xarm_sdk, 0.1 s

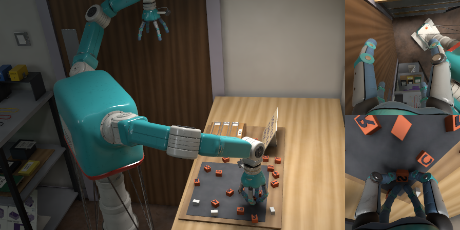R 380 -565 41, -1 -8 -100, 64 -77 6, 22, tips 0 -23 122, 22 0 122, 0 12 118, -12 0 118. L 419 301 419, 0 0 -100, 0 -100 0, 126, tips 0 73 123, 73 0 123, 0 -73 123, -73 0 123. Base. Camera -295 -1533 1092, 33 80 -50, 89 -44 -11
right.set_servo_cartesian([380.5, -564.7, 41.3, 176.7, 3.5, 39.4])
right.set_gripper_position(147)
right.move_thumb(0.0, -23.2, 122.4)
right.move_index(22.1, 0.0, 122.3)
right.move_middle(0.0, 12.0, 118.0)
right.move_ring(-12.3, 0.0, 118.0)
left.set_servo_cartesian([419.4, 301.2, 418.8, 180.0, 0.1, 0.0])
left.set_gripper_position(850)
left.move_thumb(0.0, 72.7, 123.1)
left.move_index(72.8, 0.0, 123.1)
left.move_middle(0.0, -72.8, 123.1)
left.move_ring(-72.8, 0.0, 123.1)
base.move(0.0, 0.0, 0.0)

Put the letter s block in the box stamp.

right.set_servo_cartesian([381.5, -549.1, 60.0, 176.7, 3.6, 38.9])
right.set_gripper_position(46)
right.move_thumb(0.0, -13.8, 118.6)
right.move_index(9.3, 0.0, 117.4)
right.move_middle(0.0, 11.3, 117.6)
right.move_ring(-11.7, 0.0, 117.7)
left.set_servo_cartesian([419.3, 301.2, 418.8, 180.0, 0.0, 0.0])
base.move(0.2, 0.0, 0.0)
